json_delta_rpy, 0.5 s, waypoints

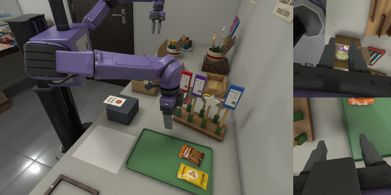R 550 -439 97, 15 -6 -99, -44 -90 -1, 69. L 552 222 261, -8 -17 -98, 92 -40 0, 28. Base. Camera 417 -868 523, 6 80 -60, 100 -6 2

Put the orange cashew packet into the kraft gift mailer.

{"right": {"position": {"x": 68.4, "y": -92.5, "z": -6.0}, "rotation": {"roll": -0.4, "pitch": -1.0, "yaw": 0.0}}, "left": {"position": {"x": -0.4, "y": 0.6, "z": -0.1}, "rotation": {"roll": 0.0, "pitch": 0.1, "yaw": -0.9}}, "base": {"forward": -0.3, "left": 0.0, "turn_left": 0.0}}
